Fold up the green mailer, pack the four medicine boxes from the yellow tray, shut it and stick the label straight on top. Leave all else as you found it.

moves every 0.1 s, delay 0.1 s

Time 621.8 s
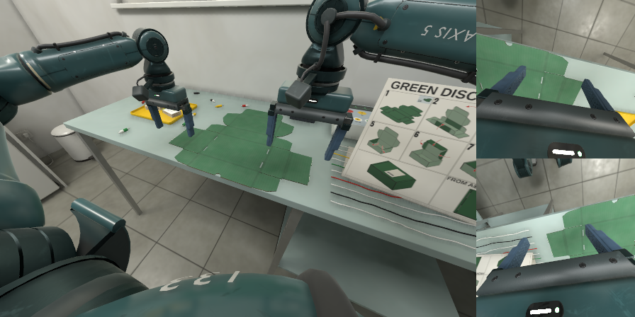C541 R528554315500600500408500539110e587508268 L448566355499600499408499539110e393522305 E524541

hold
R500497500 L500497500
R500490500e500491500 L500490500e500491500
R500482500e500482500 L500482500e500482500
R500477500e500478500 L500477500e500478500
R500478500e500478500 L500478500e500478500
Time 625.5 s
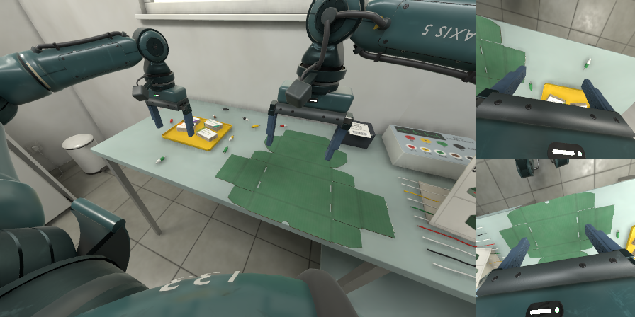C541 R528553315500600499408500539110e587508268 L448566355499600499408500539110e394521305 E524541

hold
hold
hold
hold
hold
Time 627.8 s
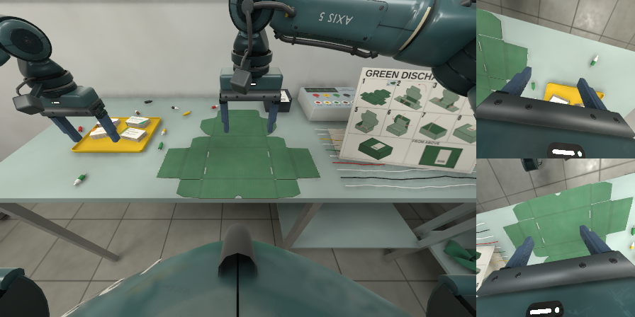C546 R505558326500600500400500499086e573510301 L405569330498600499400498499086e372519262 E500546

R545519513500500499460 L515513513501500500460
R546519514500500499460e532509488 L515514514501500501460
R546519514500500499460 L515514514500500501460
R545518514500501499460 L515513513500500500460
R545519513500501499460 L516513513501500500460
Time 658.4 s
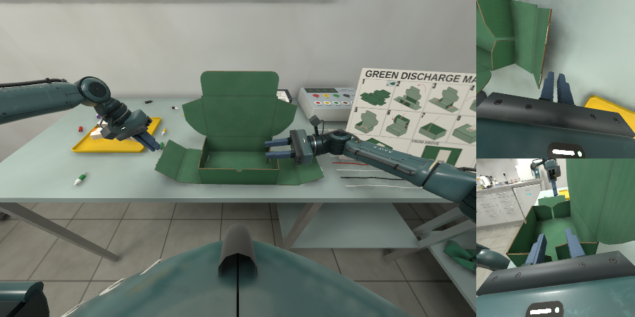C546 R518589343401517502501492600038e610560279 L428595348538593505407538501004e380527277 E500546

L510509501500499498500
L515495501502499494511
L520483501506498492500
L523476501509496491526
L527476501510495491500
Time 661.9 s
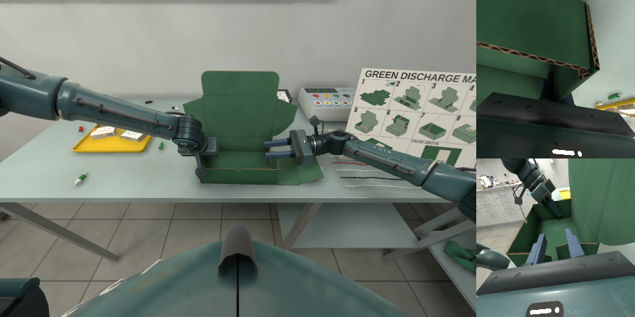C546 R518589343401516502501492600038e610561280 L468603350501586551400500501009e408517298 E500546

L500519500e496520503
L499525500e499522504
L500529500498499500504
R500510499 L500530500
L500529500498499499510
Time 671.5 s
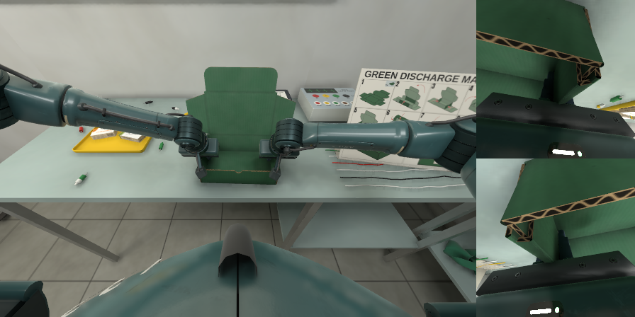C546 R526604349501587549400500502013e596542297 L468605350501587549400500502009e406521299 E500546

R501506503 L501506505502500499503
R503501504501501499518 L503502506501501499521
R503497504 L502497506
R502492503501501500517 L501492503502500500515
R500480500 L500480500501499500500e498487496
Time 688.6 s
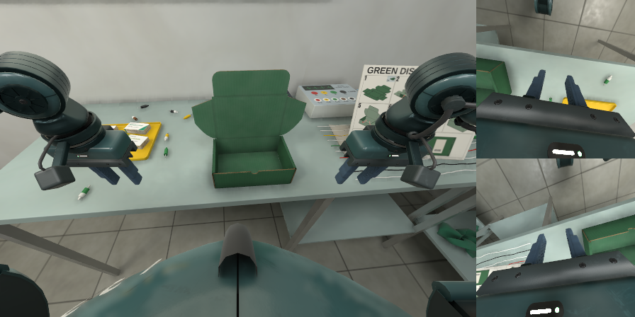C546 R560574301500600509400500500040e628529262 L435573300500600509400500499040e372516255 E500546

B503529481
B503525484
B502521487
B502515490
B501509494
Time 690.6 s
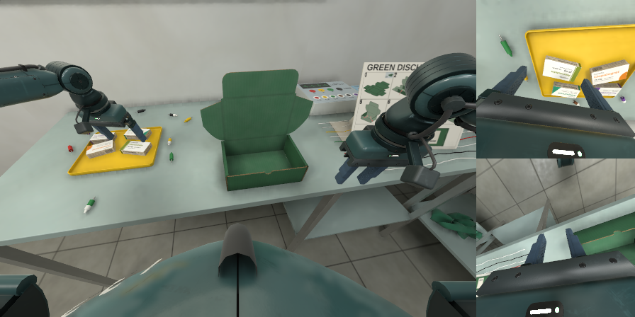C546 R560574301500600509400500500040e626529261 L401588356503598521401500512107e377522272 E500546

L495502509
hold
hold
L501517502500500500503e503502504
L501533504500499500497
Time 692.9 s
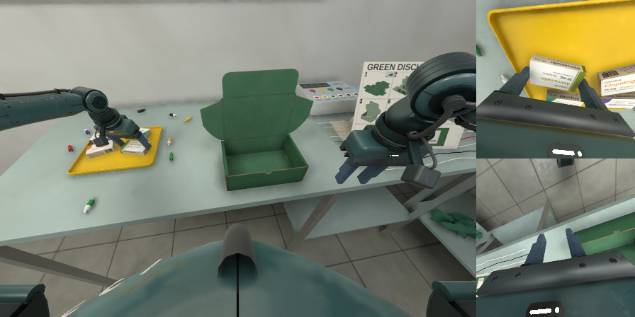C546 R560573301500600509400500500040e626529261 L399604362503597523401500512094e381528279 E500546

L502453498e498480495
L511448493500499501500
L521456488499498500500
L533472482499497500500
L543487476500497500500
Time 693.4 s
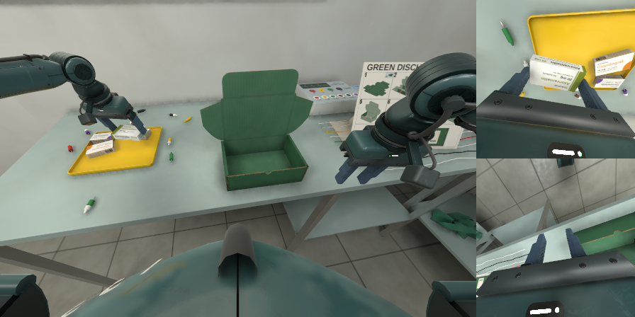C546 R560574301500600509400500500040e626529261 L406582359502597523400500510094e380520276 E500546

L547495474500496500500e502489498
L548499474500496500500e506488503
L550500475499496500500e510489508
L550500477499496499500e514490512
L551500481500496499500e520489517
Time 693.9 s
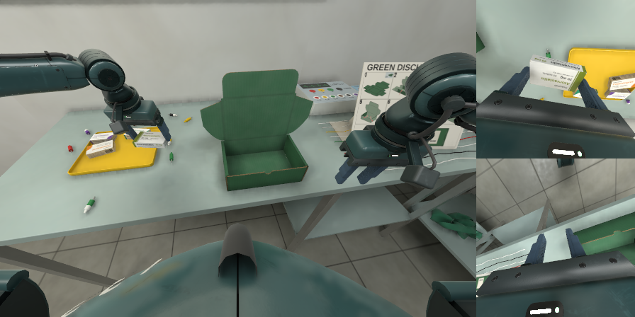C546 R560574301500600509400500500040e626529261 L432580345500597523400499502094e382514276 E500546

L552500486500496500500e525489521
L554500491500496500500e532489525
L555500494499496499500e537491526
L555500498499496499500e541493526
L554501501500496500500e545494524
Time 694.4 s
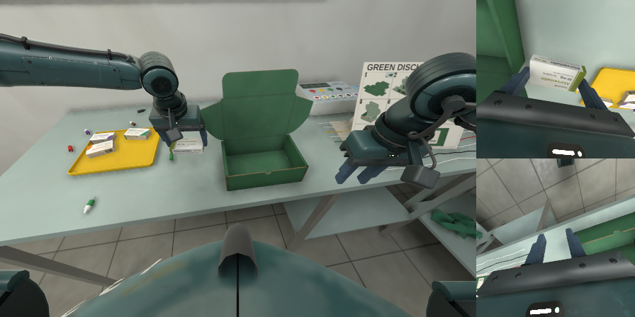C546 R560574301500600509400500500040e626529261 L462580339498597523400500495094e398508288 E500546

L555500504500496500500e547497522
L554500504500496499500e548500519
L554500504500496499500e549501515
L552502505500496500500e550504512
L544514507500497500500
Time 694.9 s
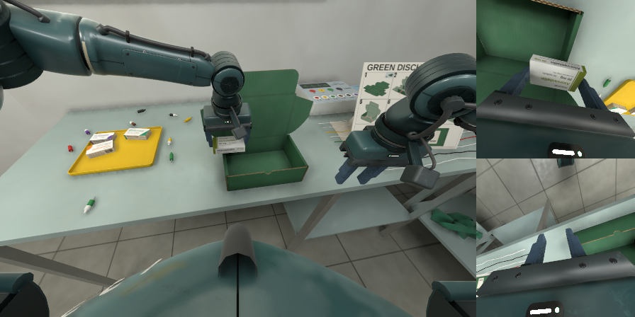C546 R560574301500600509400500500040e626529261 L495581341496597522401499486094e430507301 E500546

L531529511501498499500
L514542514
L502548514e512528508
L498540510500500500500e507521505
L498526505
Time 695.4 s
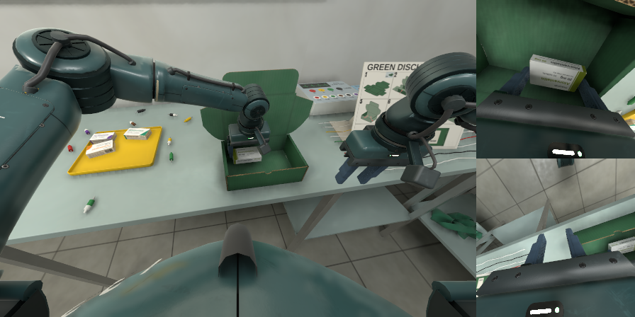C546 R560573301500600509400500500040e626529261 L503600347496597522401500484094e441518305 E500546

L499513501
hold
hold
L500501500500500500514
hold
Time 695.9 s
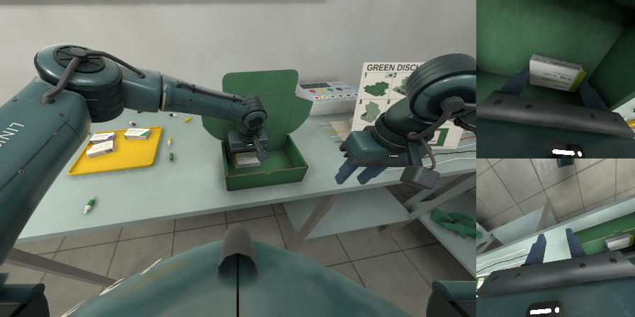C546 R560574301500600509400500500040e626529261 L503605348496597522401500484094e442522306 E500546

hold
hold
L500498500
L500492499
L500482498
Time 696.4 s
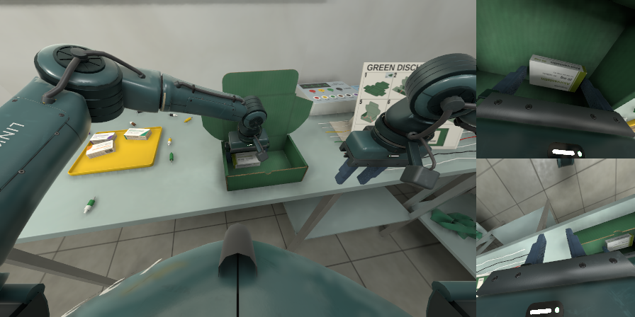C546 R560574301500600509400500500040e626529261 L503604348496597522401500484108e442522306 E500546

L501467492
L499456487e491472493
L486459486501501500500e480471491
L471469489501502500500e467477490
L457484493501502500500e457485489
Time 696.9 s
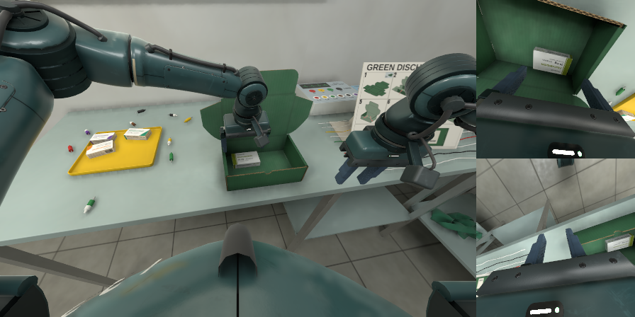C546 R560574301500600509400500500040e626529261 L499585342496597524401500485108e436511303 E500546

L450495496502502500500e453493488
L447500497503503501500e452496485
L447500497502503501500e452499482
L447500497502502500500e454501479
L447501499502502500500e455503476
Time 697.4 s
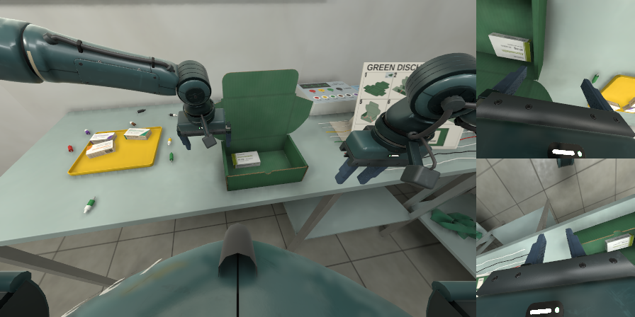C546 R560574301500600509400500500040e626529261 L471582340497596528401500490108e410507295 E500546

L448501503503503501500e459505475
L448501507503503501500e462508474
L449502512502502500500e467511476
L451503518502502500500e473512479
L453504524503503501500e480512484
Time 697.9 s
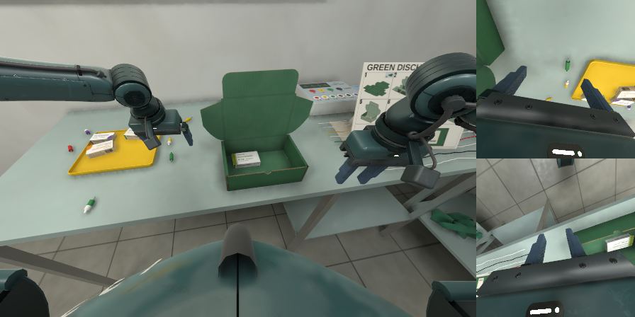C546 R560574301500600509400500500040e626529261 L443583344499595533400501494108e388510281 E500546

L455504528503503501500e486512489
L457504531503502500500e492511495
L459505534503502500500e496510499
L460505534503503501500e499510503
L460505534503503501500e501511506
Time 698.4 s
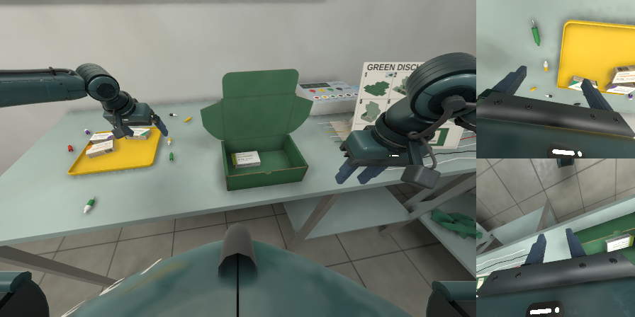C546 R560574301500600509400500500040e626529261 L418586360500593537400500500108e381517276 E500546

L460505535503502500500e504511509
L460505535503502500500
L460505535503503501500
L462505532503503501500
L478503520
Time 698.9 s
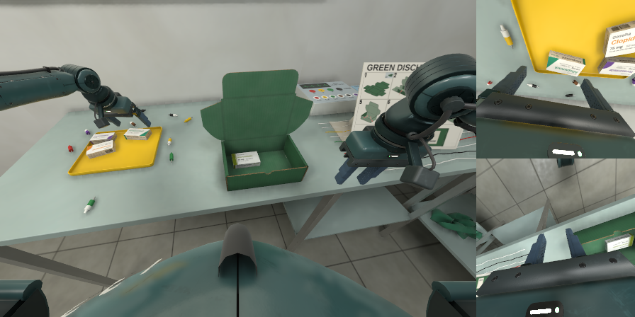C546 R560574301500600509400500500040e626529261 L395589379502591541400500505108e384524281 E500546

L494500506
hold
L501500500
hold
L500503501500500500497
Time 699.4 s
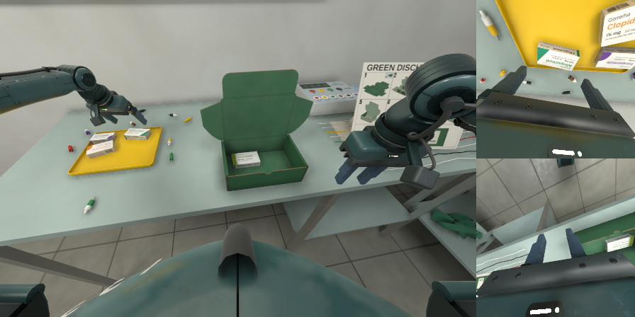C546 R560574301500600509400500500040e626529261 L392590382502591542400499506108e386527284 E500546

L501516501
L502531502500500499497
L501534504e507514509
L501528504500500500497
L501515502
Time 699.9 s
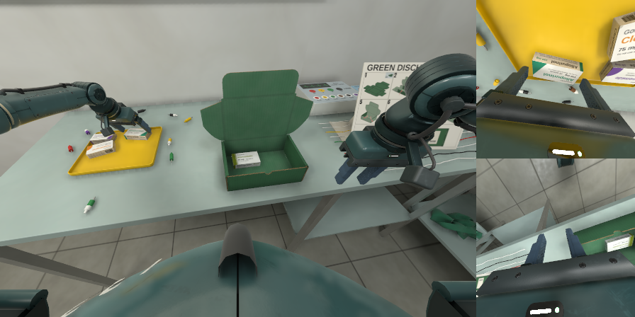C546 R560574301500600509400500500040e626529261 L392602383503591542400500506099e388532287 E500546

L500505501500500500497
hold
L500500499500500500497
hold
L500500500500500500497
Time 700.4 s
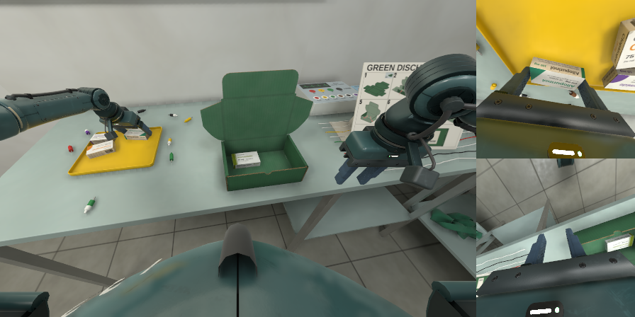C546 R560574301500600509400500500040e626529261 L392605383503591542400500506093e389534288 E500546

hold
L500491500500500500497
L500469500
L503452497
L511450490e492472488
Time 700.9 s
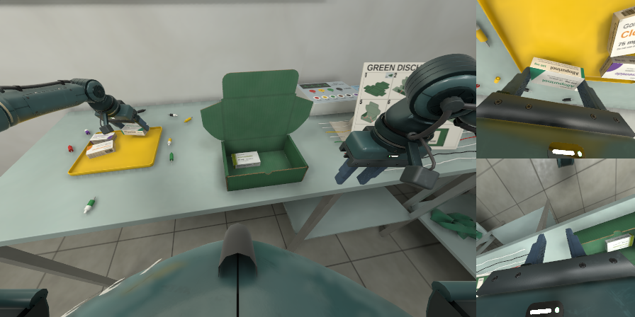C546 R560574301500600509400500500040e626529261 L392596383503590543400500506089e388531287 E500546

L520460482499499500500
L531477473499498500500
L538491467500497500500
L541497464500497500500
L541499464499497500500
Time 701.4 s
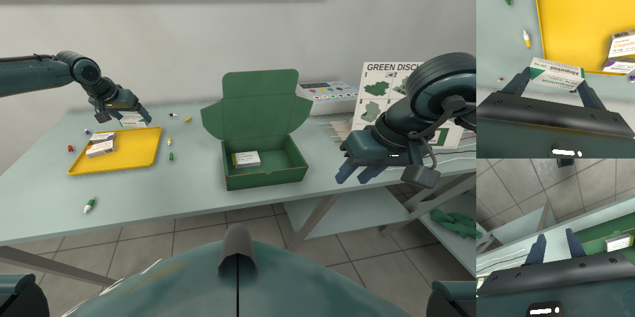C546 R560574301500600509400500500040e626529261 L410580368500590543400500502089e381518276 E500546

L541500464499497499500e497489492
L542501465500498499500e500489495
L543501466500498500500e504490500
L544500468499497500500e508491506
L546500471499497500500e514489512
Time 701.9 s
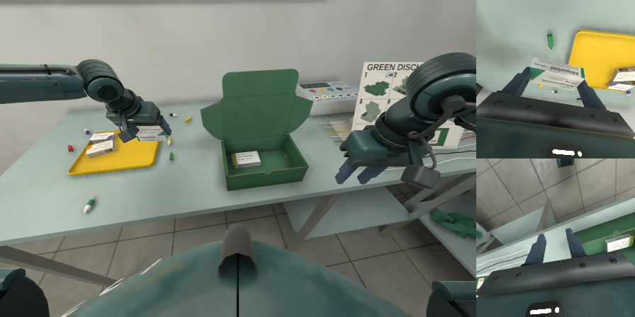C546 R560574301500600509400500500040e626529261 L431580351498590543400500497089e381513274 E500546

L548500476499497500500e521487518
L551500482499497499500e528487523
L553500488500497499500e535489527
L553501494500497500500e541492529
L554500499500498500500e545493527
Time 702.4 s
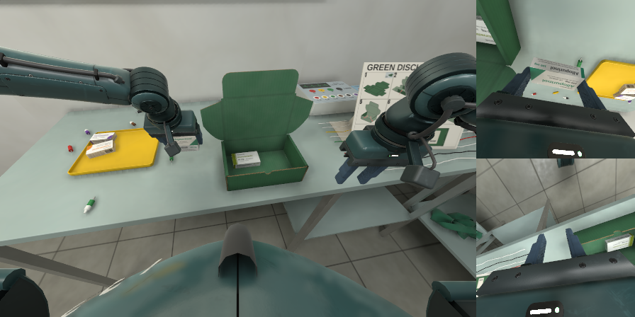C546 R560574301500600509400500500040e626529261 L459580341496590542400500491089e394507285 E500546

L554500502499498500500e548495525
L554500503499497499500e550497522
L554500503500497499500e550500518
L553502504500498500500e550504515
L551506506500498500500e550508512
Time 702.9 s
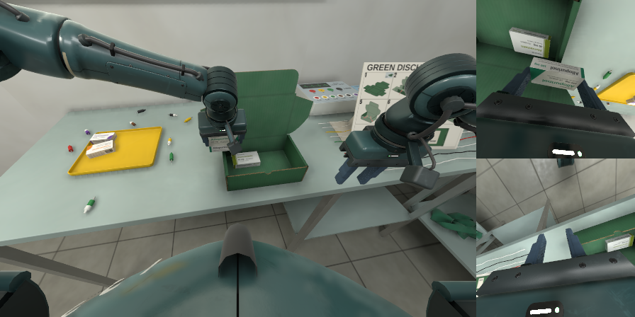C546 R560574301500600509400500500040e626529261 L492580342494591541401500486089e427505300 E500546

L542516508e543514510
L522533512500499499500e527522510
L505541514
L499535510
L498522504501500500500
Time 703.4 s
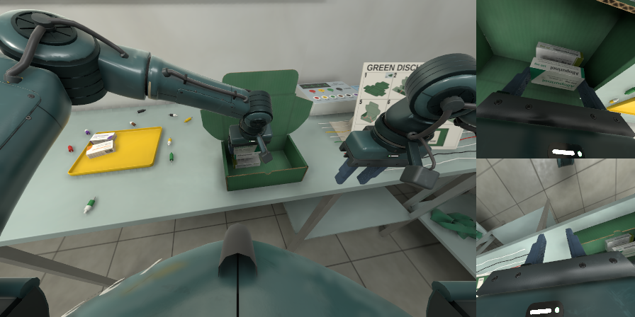C546 R560574301500600509400500500040e626529261 L503595348493591541401500483089e441514304 E500546

L499509501
hold
hold
L500500500500500500518
hold
hold
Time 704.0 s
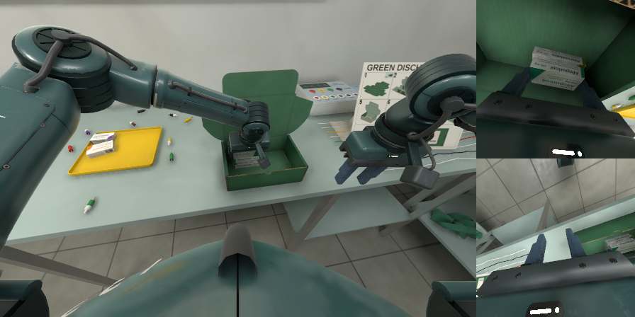C546 R560574301500600509400500500040e626529261 L503599348493591542401500483094e441518305 E500546

hold
hold
L500494500
L500486498
L498472492
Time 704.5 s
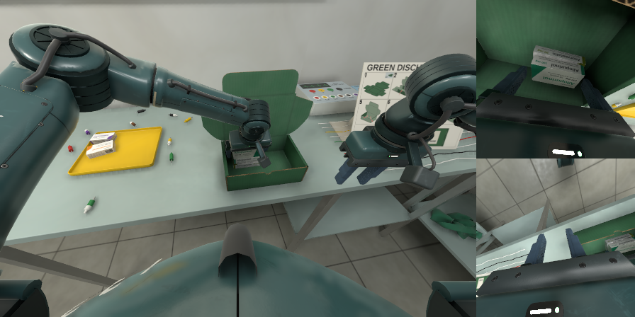C546 R560574301500600509400500500040e626529261 L503597348493591542401500483107e441517305 E500546

L495461486e488473491
L479467487499499500500e477475490
L461483491498497500500e462485491
L451495494498497499500e455493490
L448499495498497499500e453495487
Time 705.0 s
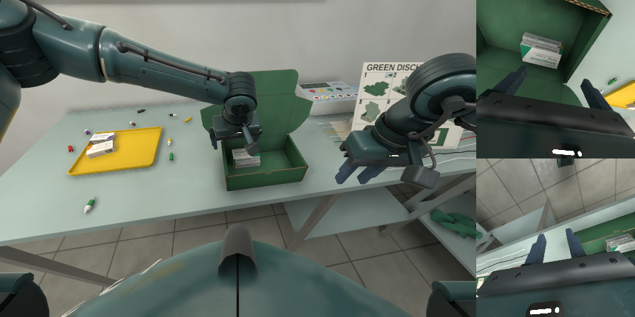C546 R560574301500600509400500500040e626529261 L491583342493591540402500481107e430507301 E500546

L448500496497496500500
L448500496497496500500
L448501497498497499500
L448501498498497499500e459502477
L449501499497496500500
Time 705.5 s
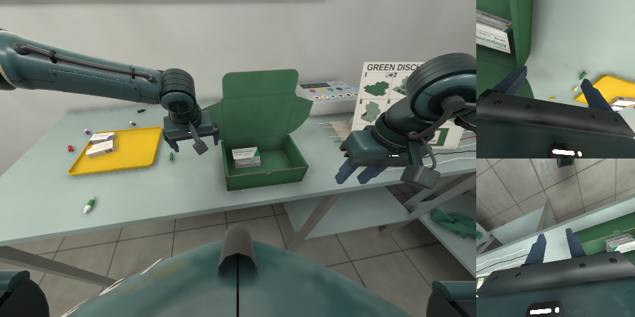C546 R560574301500600509400500500040e626529261 L462583340492593536403502475107e404507292 E500546

L449501501497496500500
L448502504498497500500
L448503506498497500500
L449503509498496500500e476510478
L450503511498496499500e479515481
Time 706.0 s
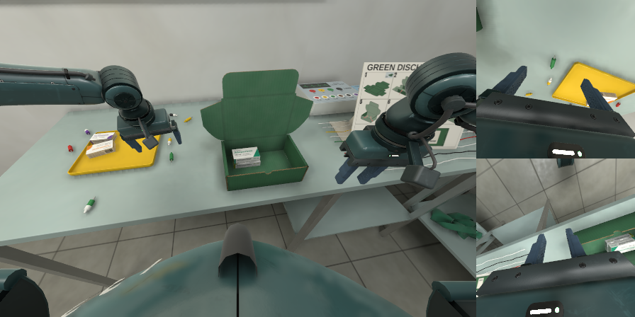C546 R560574301500600509400500500040e626529261 L433584341491595531405501469107e385512278 E500546

L450503513498497499500e481518483
L450504513498497500500e486514486
L451503513498496500500e491509490
L451503514498496500500e494507493
L450504514498497500500e496505495
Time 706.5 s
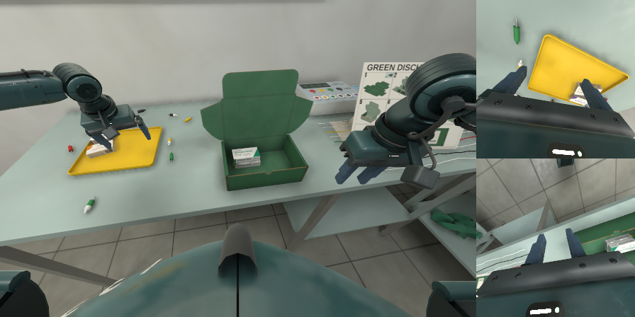C546 R560574301500600509400500500040e626529261 L403586349490596526408501462107e375520269 E500546

L450504514498497499500
L450503514498496499500
L451503514498496500500
L451504514498497500500
L452504514499497500500
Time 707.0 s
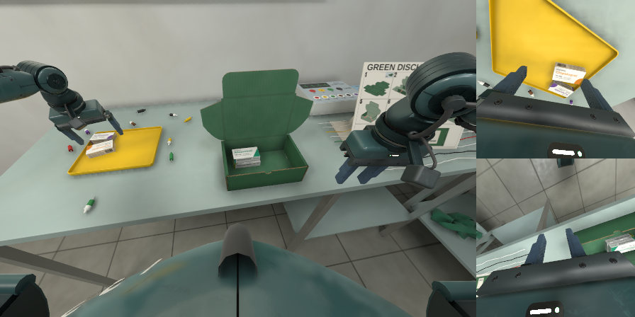C546 R560573301500600509400500500040e626529261 L378587356490597521410501456107e375522269 E500546

L468502509
L488500503
hold
hold
L500518500500499500497e501503503
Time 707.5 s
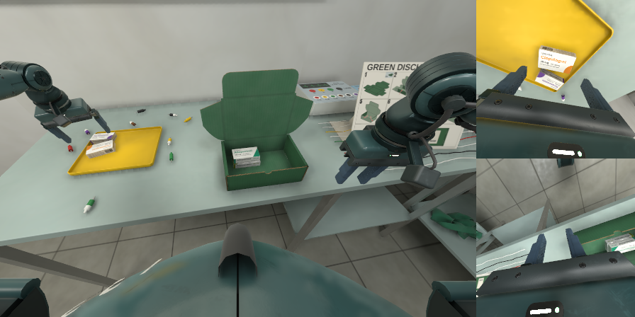C546 R560574301500600509400500500040e626529261 L367588359490597520411500455107e377525273 E500546

L501536500e502508505
L501538501500499500497
L499530501
L499517501500500500497
L500505500
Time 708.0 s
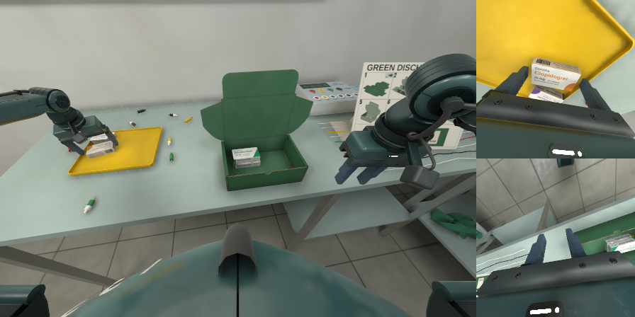C546 R560574301500600509400500500040e626529261 L367605359490597520412500453098e378530275 E500546

L501499500500500500497
hold
L500500500500500500497
hold
L500500500500500500497
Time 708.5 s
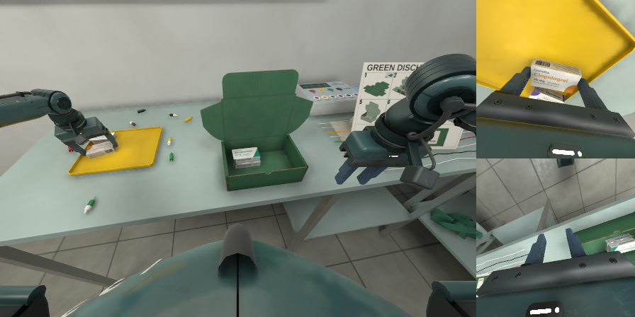C546 R560574301500600509400500500040e626529261 L367605359490597520412500453092e378530276 E500546

hold
L500500500500500500497
hold
L500500500500500500497
hold
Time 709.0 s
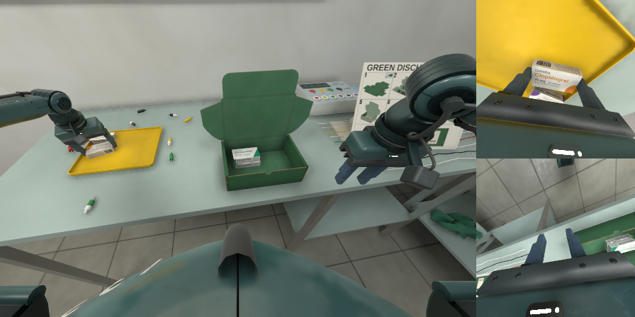C546 R560574301500600509400500500040e626529261 L367605359490597520412500453085e378530276 E500546

L500492500500500500497
L500470500
L504453499
L512450496500501500500e497479490
L524460493500502500500e497480490
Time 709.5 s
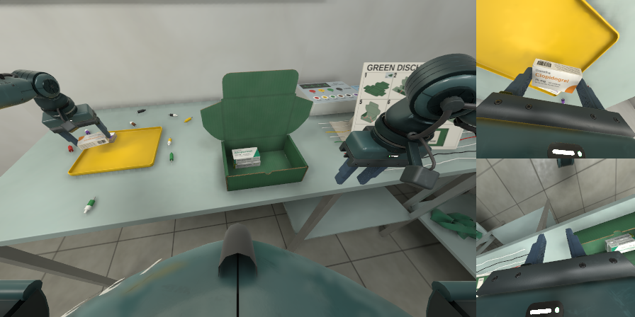C546 R560574301500600509400500500040e626529261 L368590359490597520411500453084e377526274 E500546

L538476489499503500500
L547490486499503500500
L551496485500503500500
L552499485500504500500e501493499
L552500486500504500500e504492503
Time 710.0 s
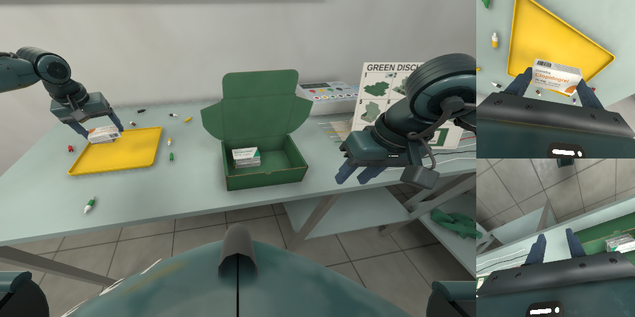C546 R560574301500600509400500500040e626529261 L391581352490597521409500459084e375520269 E500546

L552500486500503500500e506493506
L551500486499503499500e508493509
L551499486499504499500e510492511
L552499486500504500500e513491514
L552500486500504500500e516491516
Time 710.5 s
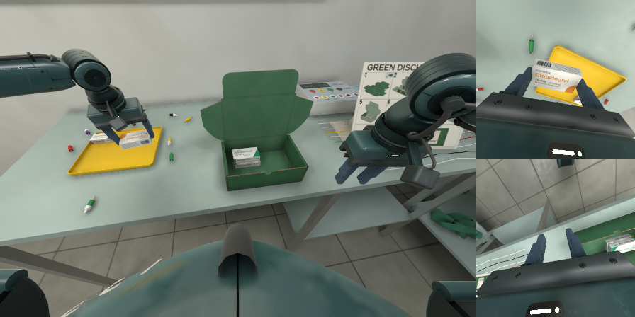C546 R560574301500600509400500500040e626529261 L420580344492597521406500465084e379515273 E500546

L552500487500503499500e519491518
L552500488500503499500e522491520
L552500489499504500500e526491522
L552500490499504500500e530491523
L552500492500504500500e533492523
